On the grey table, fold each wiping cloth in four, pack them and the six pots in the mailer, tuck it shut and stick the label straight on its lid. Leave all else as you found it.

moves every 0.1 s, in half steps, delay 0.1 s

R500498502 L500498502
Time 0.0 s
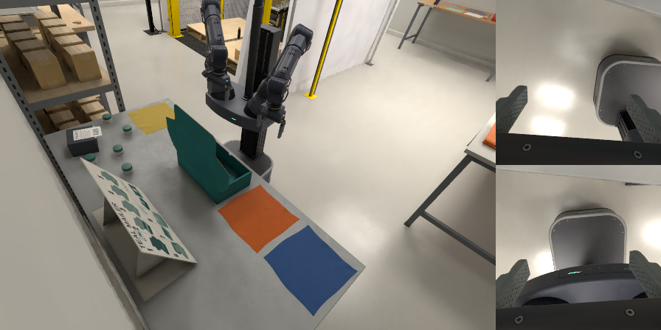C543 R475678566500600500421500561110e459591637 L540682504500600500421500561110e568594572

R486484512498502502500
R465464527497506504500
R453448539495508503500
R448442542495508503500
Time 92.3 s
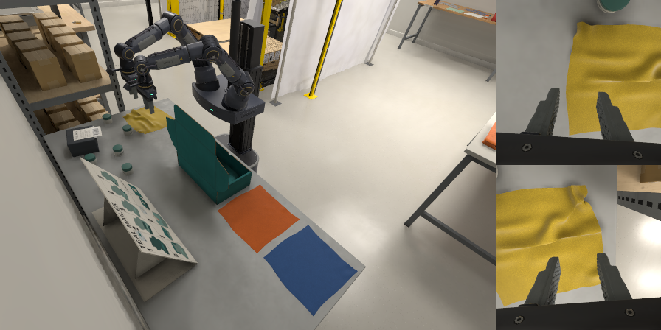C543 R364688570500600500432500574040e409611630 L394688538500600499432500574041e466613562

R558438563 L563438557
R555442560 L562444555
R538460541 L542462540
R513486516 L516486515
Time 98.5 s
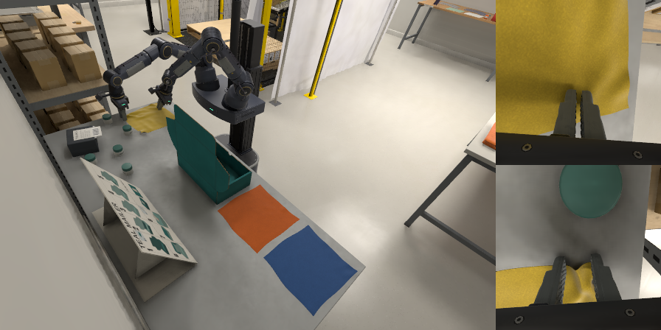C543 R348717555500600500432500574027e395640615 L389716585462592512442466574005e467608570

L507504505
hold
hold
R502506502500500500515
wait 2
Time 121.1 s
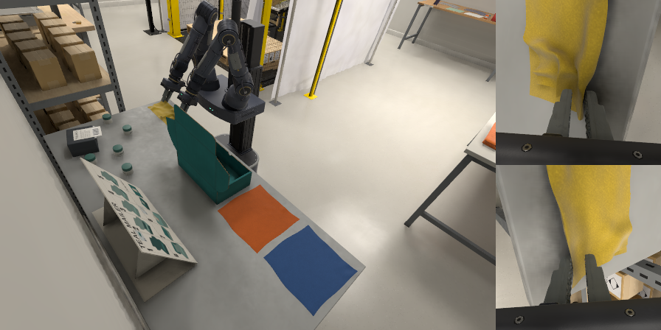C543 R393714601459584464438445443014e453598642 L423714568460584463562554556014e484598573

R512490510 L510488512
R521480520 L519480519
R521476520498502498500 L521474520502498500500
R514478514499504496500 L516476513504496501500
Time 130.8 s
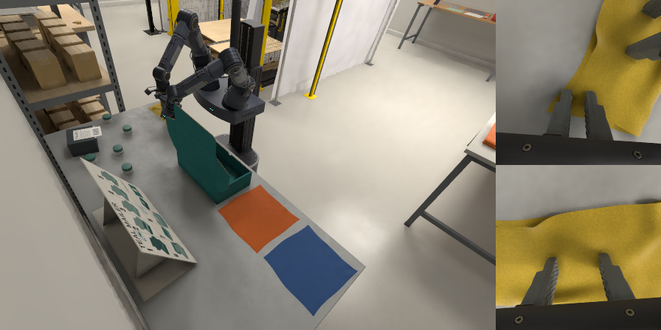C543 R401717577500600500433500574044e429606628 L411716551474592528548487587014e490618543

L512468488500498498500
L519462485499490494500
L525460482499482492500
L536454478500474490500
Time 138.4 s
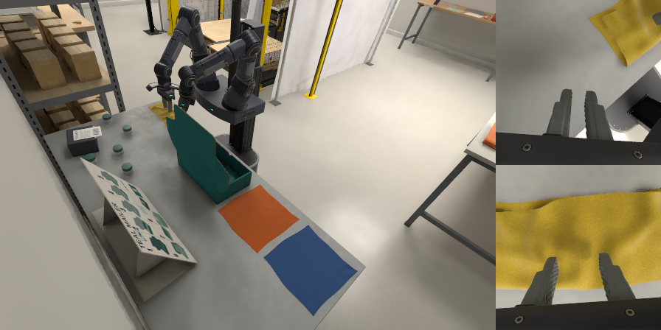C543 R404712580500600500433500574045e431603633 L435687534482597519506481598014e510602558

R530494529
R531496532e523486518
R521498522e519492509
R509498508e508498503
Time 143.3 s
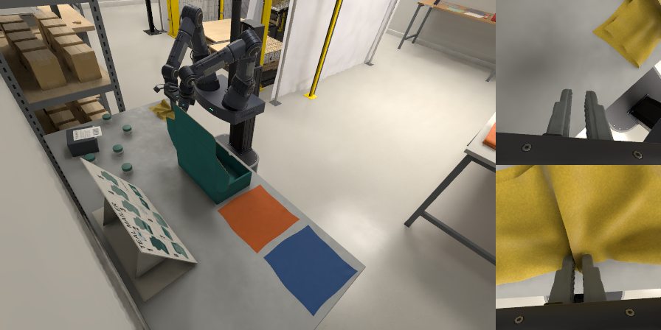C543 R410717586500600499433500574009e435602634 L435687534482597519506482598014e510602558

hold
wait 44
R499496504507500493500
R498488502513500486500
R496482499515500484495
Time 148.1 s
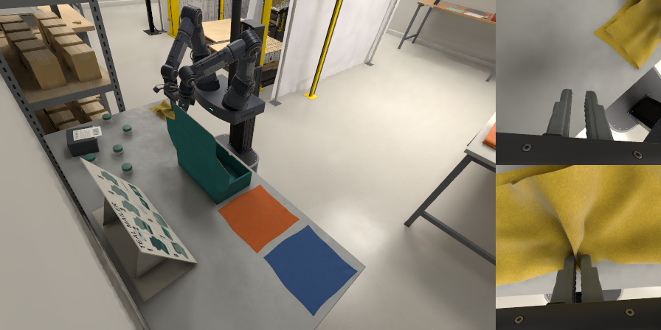C543 R410717586503600503433500574005e434602634 L435688534482597519506482598014e510602558

R498480500515500484500
R500480500515500484500
R498478500515500484500
R496478499513500484500
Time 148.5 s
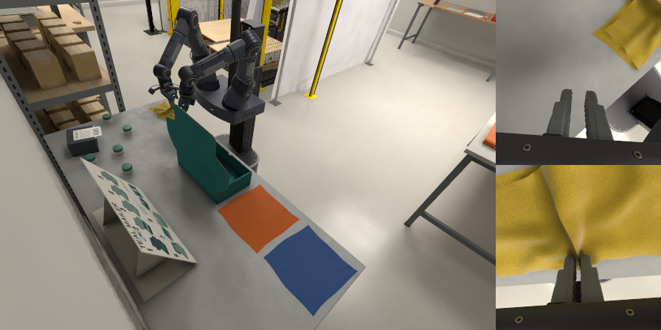C543 R410713585514598514433500574002e429604631 L435687534482597519506482598014e510602558

R496480499513500484500
R498488502
R500494502503500496500
R502498502
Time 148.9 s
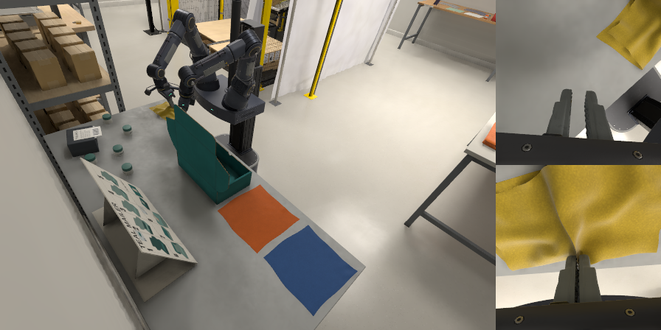C543 R409710585522595521433500574002e425607629 L435688533482597519506482598014e510602558

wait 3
R500498502500500500540
R502498502500500500540
R502500502500500500540
R500500502500500500540
R500500502500500500540
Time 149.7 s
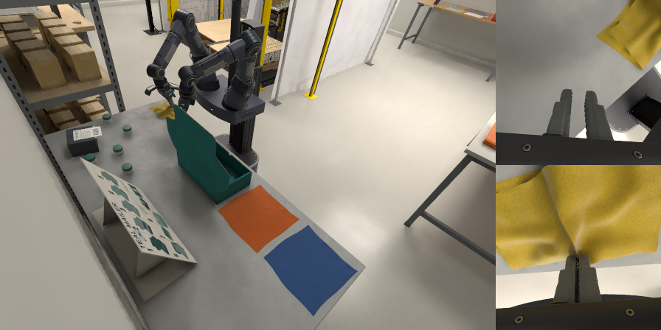C543 R409710585523595521433500574002e425607629 L435687534482597519506482598014e510602558

R500498502500500500538
hold
hold
hold
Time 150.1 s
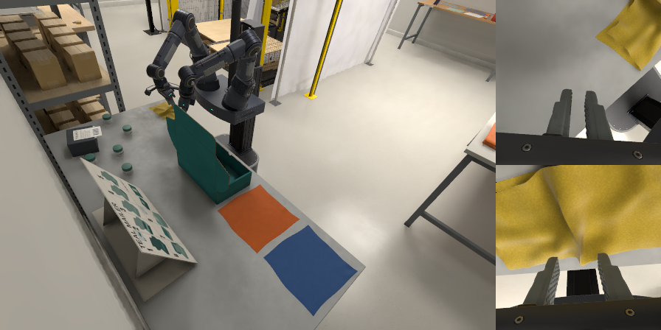C543 R409710585523595521433500574046e425607628 L435687534482597519506481598014e510602558

hold
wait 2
R491502492490494509500
R483504483483490517500
R479504480478488521500
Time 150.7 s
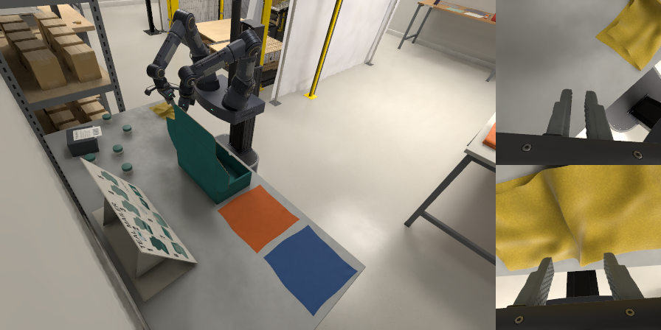C543 R408710584520596519431500573055e425606629 L435688533482597519506481598014e510602558

R479506480478486521500
R483506483478486521500
R486508487481488517500
R491510492488494512500
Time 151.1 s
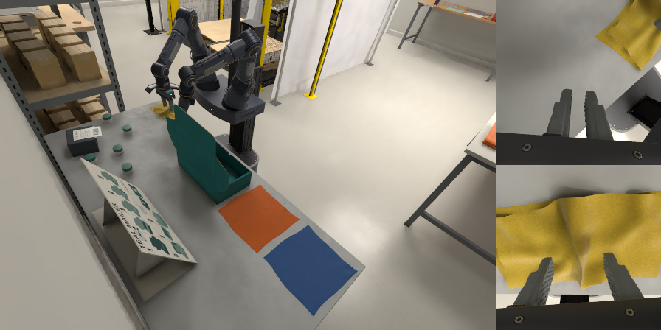C543 R404711580505600505425500566055e428604632 L435688534482597519506481598014e510602558

R495512495
R496514497
R496518497
R498520500
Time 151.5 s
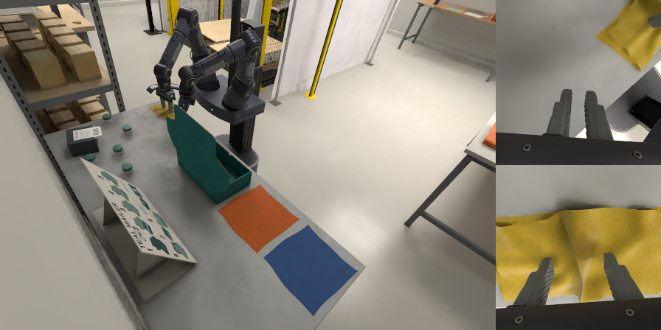C543 R403714578500600500423499564055e429604631 L435687533482597519506481598014e510602558

R500520502
R500512502
hold
R500504502
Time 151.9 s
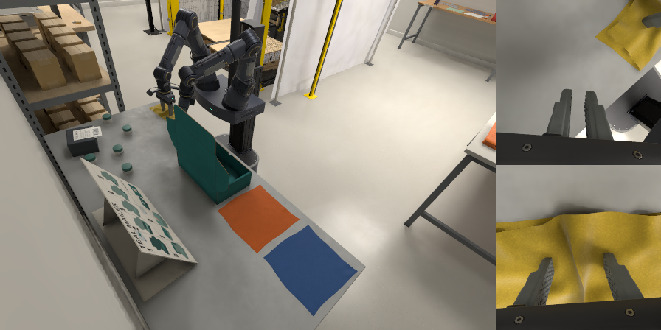C543 R402717577500600500423500564055e428606629 L435687534482597519506482598014e510602558

hold
R500504502500500500490
hold
hold
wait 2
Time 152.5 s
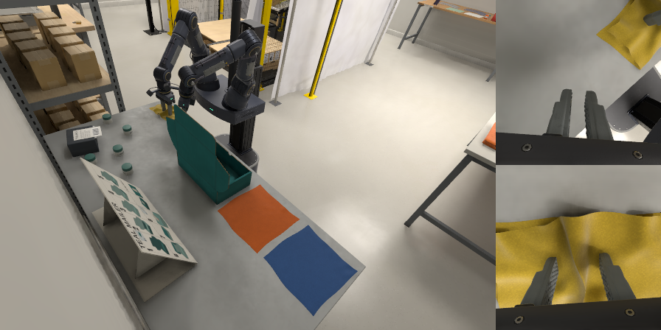C543 R402717577500600500423500564045e428606629 L435688534482597519506482598014e510602558

hold
R499504504500500500490
hold
hold
hold
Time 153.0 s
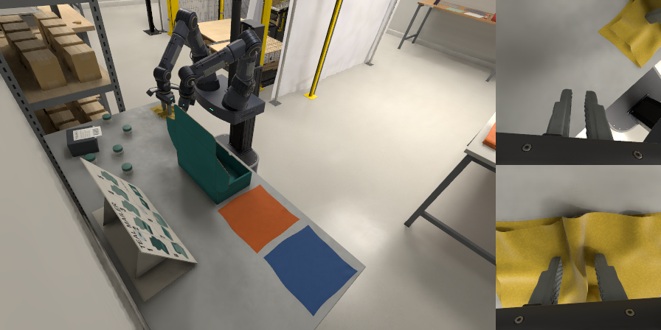C543 R402717577500600500423500564035e428606629 L435687534482597519506482598014e510602558

hold
hold
R499504504500500500490
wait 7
R501504504500500500490
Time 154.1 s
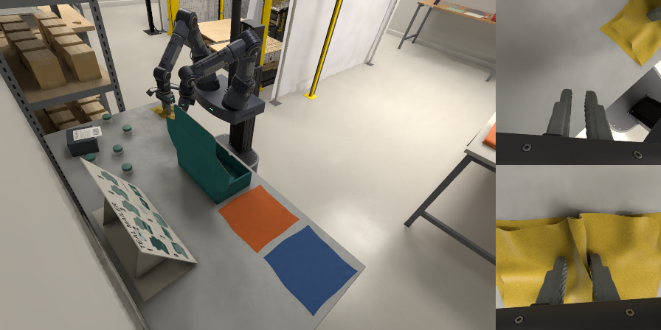C543 R402717577500600500423500564025e428606629 L435687534482597519506482598014e510602558

hold
R499504504500500500497
hold
hold
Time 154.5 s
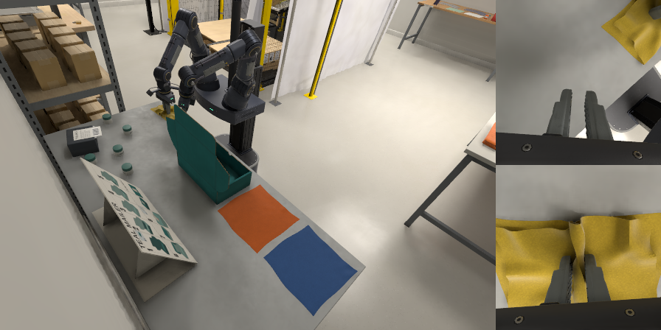C543 R402717577500600499423500564014e428606629 L435687534482597519506481598014e510602558

hold
R499500504
R499496504
R499494504500500500503
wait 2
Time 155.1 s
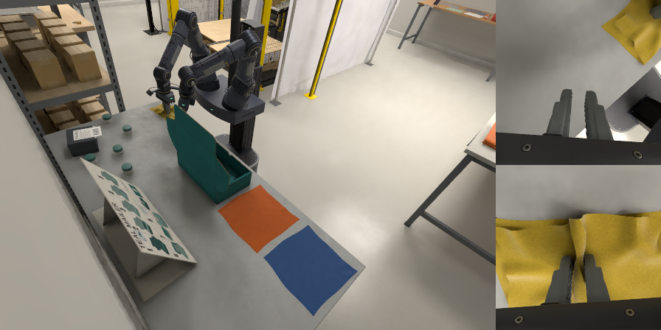C543 R402717577500600500423500564013e428605630 L435688533482597519506481598014e510602558

hold
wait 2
R500500502500500500484
hold
hold
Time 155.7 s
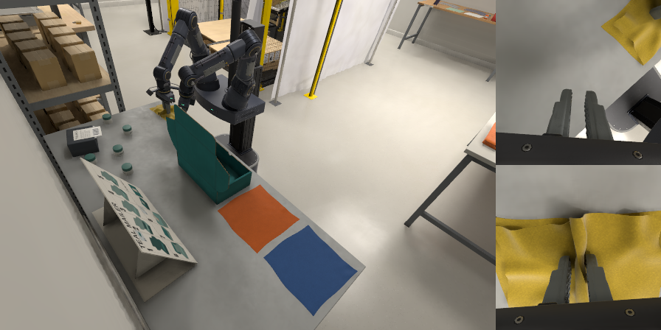C543 R402717578500600500423500564015e428605630 L435687534482597519506482598014e510602558

R502498502
hold
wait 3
R500486502
R500472502500502500500
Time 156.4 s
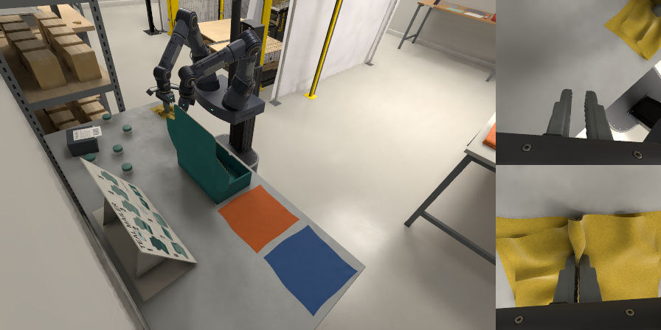C543 R402717578500600500423500564002e428605630 L435687534482597519506481598014e510602558

R497464504500504500500
R497464504500504500500e512490512
R497466506500504500500e512490512
R497466506e508490513
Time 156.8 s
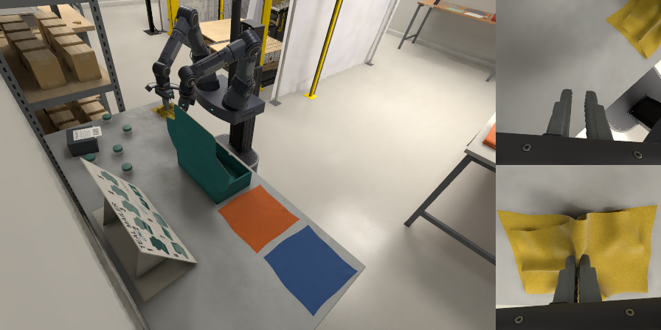C543 R402710578500600500424500566002e429603633 L435687534482597519506481598014e510602558

R497466506500504500500e501490516
R497466506
R497466506500504500500
R495466505500506500500
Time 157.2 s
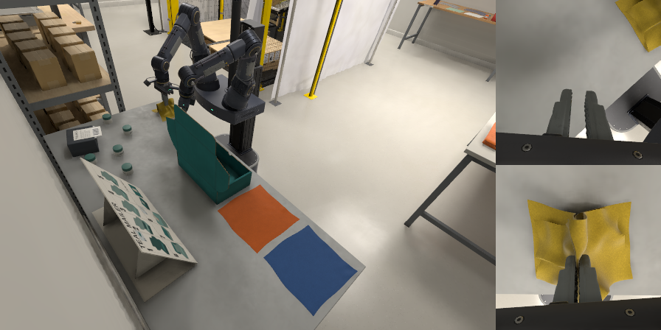C543 R401703578500600500426500567002e430601637 L435688534482597519506481598014e510602558

R495466505500506500500
R493466507500506500500
R492466509500506502500
R492466509500506500500
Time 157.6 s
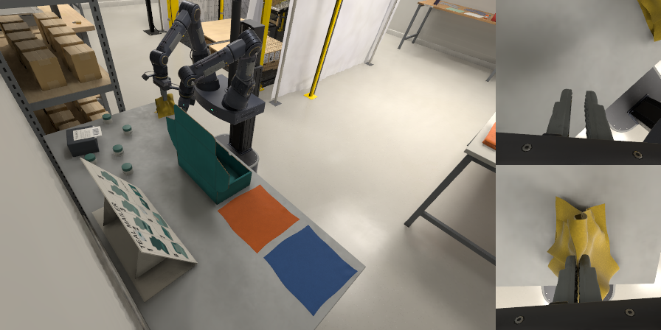C543 R400696579500600500429500570002e431599640 L435687534482597519506481598014e510602558

R492468509500506500500
R492470509500506500500
R495480505
hold
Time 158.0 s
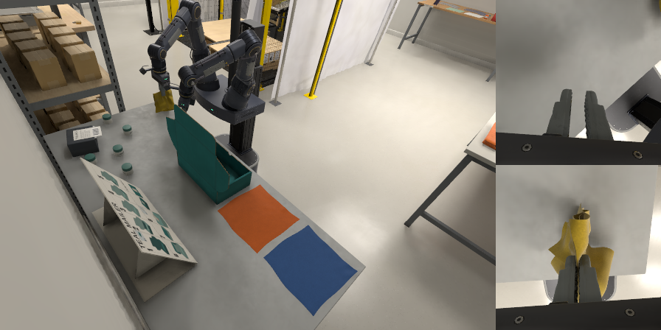C543 R398690581500600500432500574002e431597644 L435687534482597519506481598014e510602558

hold
hold
hold
hold
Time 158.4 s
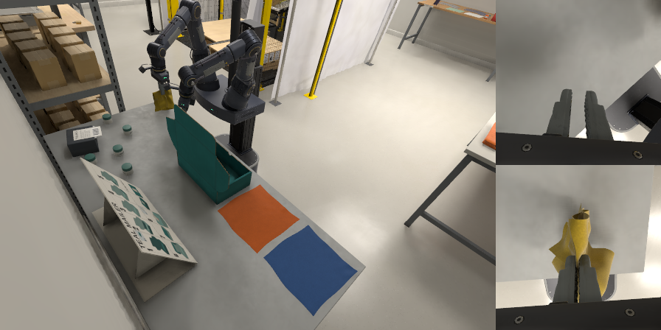C543 R398689581500600500433500574002e431597644 L435687534482597519506481598014e510602558

hold
hold
hold
hold
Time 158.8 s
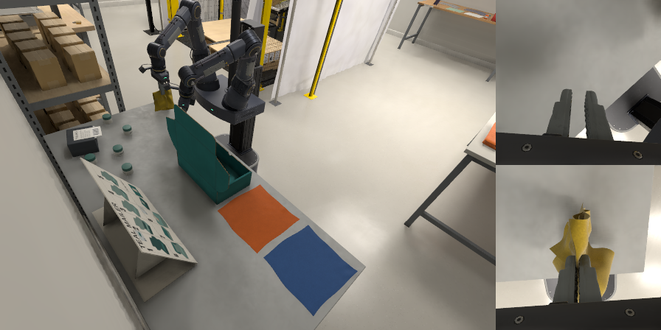C543 R398689581500600500432500574002e431597644 L435687534482597519506482598014e510602558

hold
hold
hold
hold
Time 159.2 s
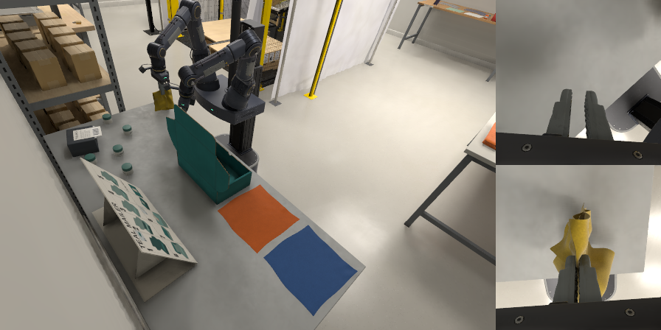C543 R398689581500600500432500574002e431597644 L435687534482597519506482598014e510602558

hold
R497498508505500505500 L529478487497488495500
R492500513511500510500 L558456471494476489500
R492500513512500512500 L571448465492472487500
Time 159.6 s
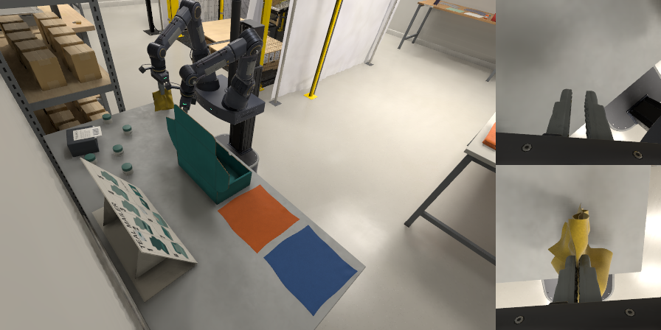C543 R397689581498600502432497574002e431597644 L439685531484597517500483599014e511602559

R490500512512500512500 L570452467492472487500
R488500512512500512500 L570456469492472487500
R488498512512500512500 L570462471492472487500
R489500514514500513500 L572466472494470487500
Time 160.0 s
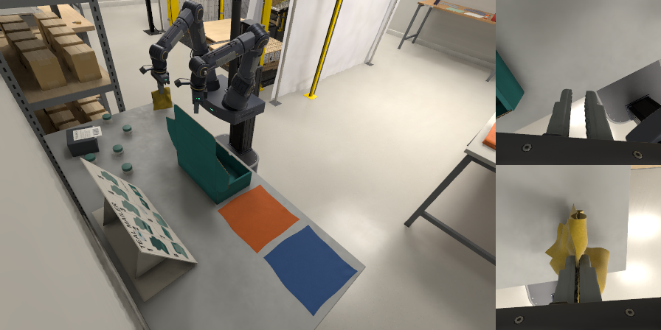C543 R395689583489599511433485573002e434598640 L454675524490599509479489597014e517598567

R489500514514500513500 L571470474496470489500
R490498512512500512500 L571474477495468493500
R490498512512502510500 L568476479495468495500
R489500514512500510500 L572476480497468493500
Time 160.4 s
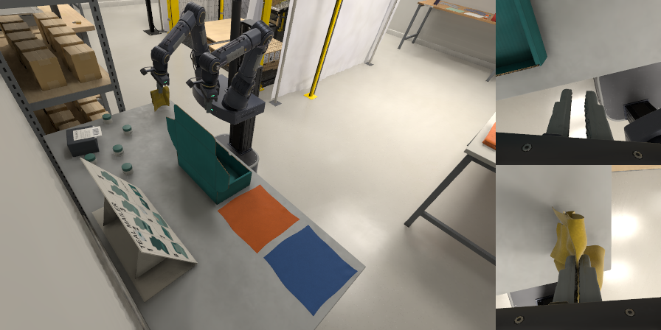C543 R393689586481596521435472571002e438600637 L469669518495600504456495590014e522596573

R489500514512500512500 L572480482497468493500
R490498512512500512500 L569484485497468495500
R490498512512500512500 L567486487497472495500
L544490493497482495500
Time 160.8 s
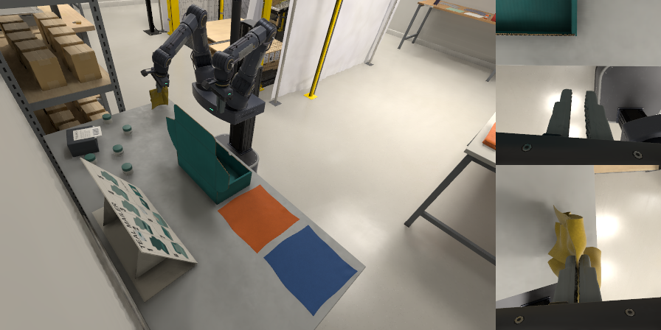C543 R391689588473592529438460568002e440602634 L484666514498600501437498577014e526595579

L516496499
hold
hold
hold
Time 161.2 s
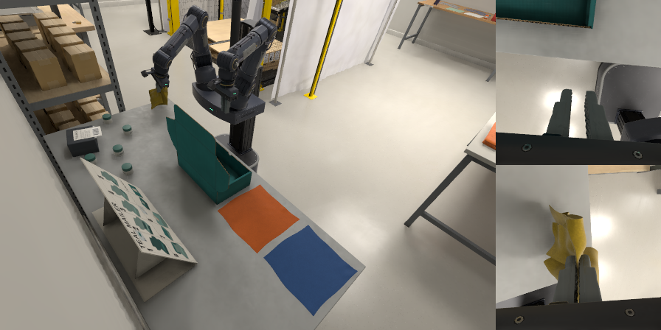C543 R390689589471591531439458567002e441602632 L488665513500600500433500574014e527594581

hold
hold
hold
hold
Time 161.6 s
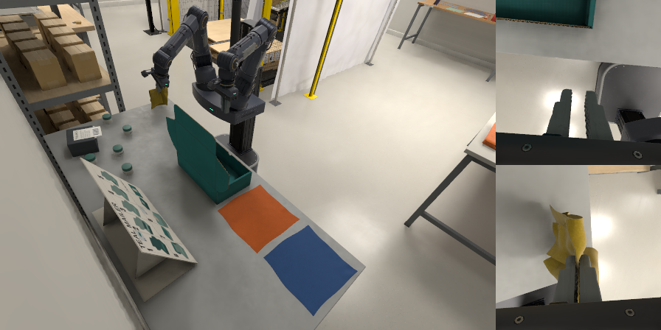C543 R390689589471591531439458567002e441602632 L488665513500600500433500574014e527594581

hold
R502506500502500500500
R507514497504500503500
R509518493
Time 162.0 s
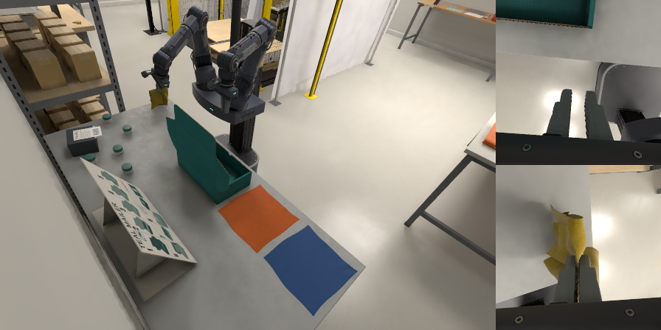C543 R390690588471590532439457567002e441603632 L488665513500600500433500574014e527594581

R510516491502500502500
R510514489502500502500
R512512490502500502500
R514510488502500502500
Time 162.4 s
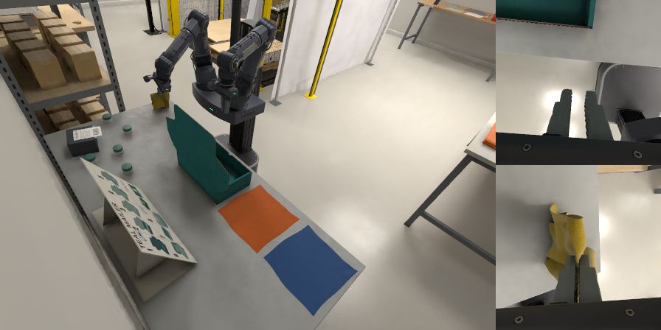C543 R393694586469589533440455566002e443605628 L487665513500600500433500574014e527594581

R514508486502500502500
R517508485502500502500
R519508483502500502500
R519506483e517518481
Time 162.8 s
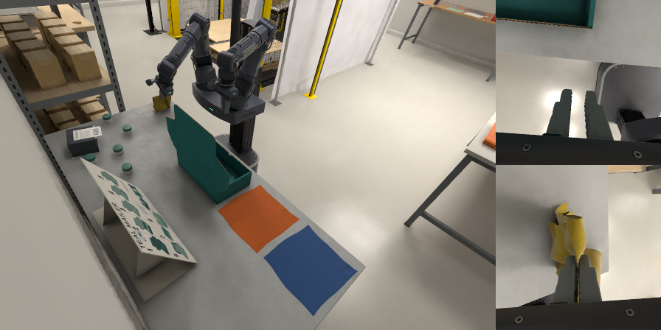C543 R396696582468588535441453565002e445608625 L488665513500600500433500574014e527594581

R519506481502500502500e515518480
R520506479e512518480
R519508481502500502500
R519510481
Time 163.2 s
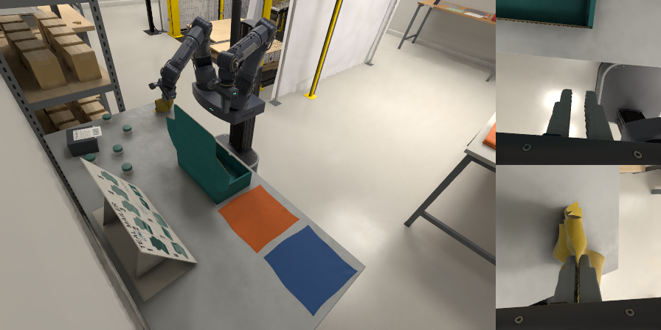C543 R400697578467587536441451565002e448611621 L488665513500600500433500574014e527594581

R519510481502500500500
R519510481504500503500
R517512483
R519514481502500502500
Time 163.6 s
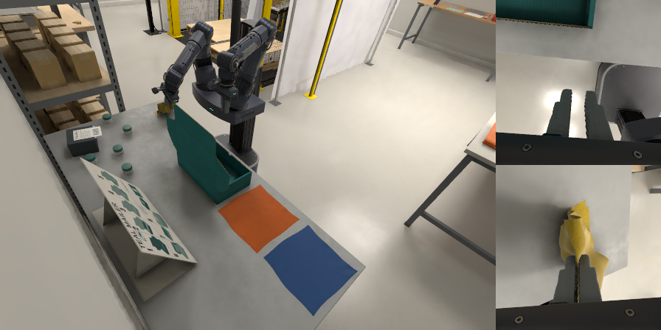C543 R404700573466586538442449564002e450615618 L487665513500600500433500574014e527594581

R519514483504500503500
R519514481
R519516481502500502500
R519516481504500503500
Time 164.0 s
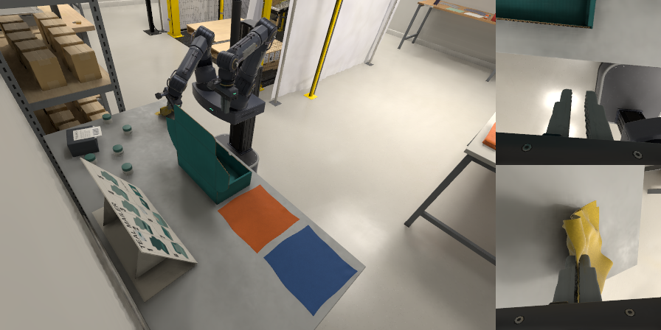C543 R408703569464585539443447563002e452620614 L488665513500600500433500574014e527594581

R519516481504500503500
R517516483502500502500
R517516483501500504500
R519516483
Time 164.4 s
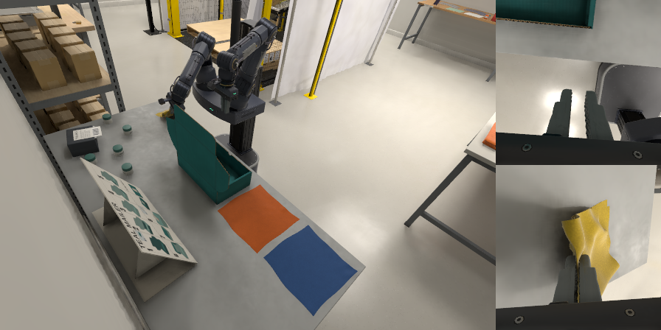C543 R412707564463583541444444561002e454626610 L488665513500600500433500574014e527594581

R519514483504500503500
R515514484
R514514486502500502500
R514512486502500502500
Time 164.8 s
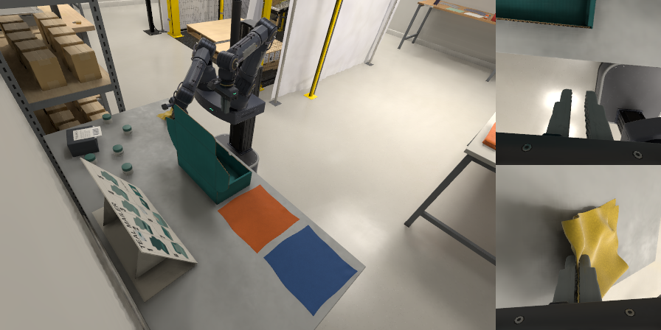C543 R416710560461582543445442560002e455632606 L488665513500600500433500574014e527594581

R516512487
R514512486502500502500
R512512488502500502500
R507508495
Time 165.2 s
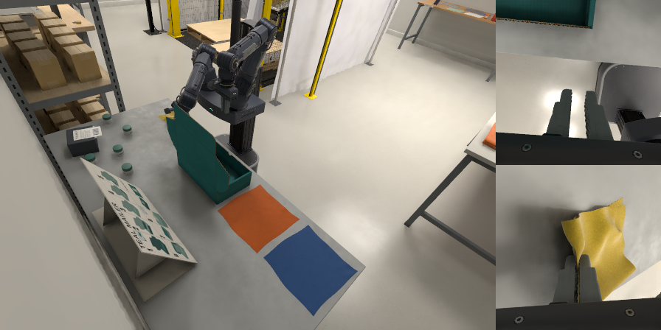C543 R419713557460580544446440560002e456637604 L488665513500600500433500574014e527594581

R502502500
hold
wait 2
R502498502500500500512
hold
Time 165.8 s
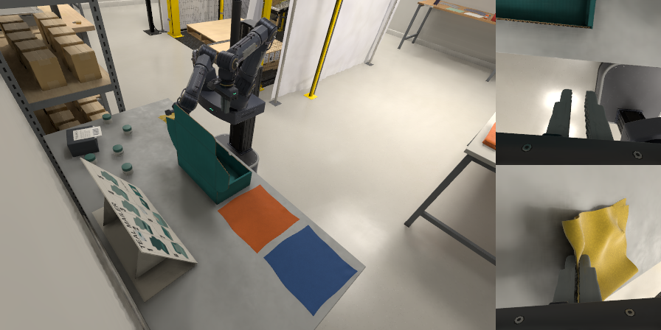C543 R419714556460580544446440559002e456639603 L488665513500600500433500574014e527594581

hold
hold
hold
hold
R510492491
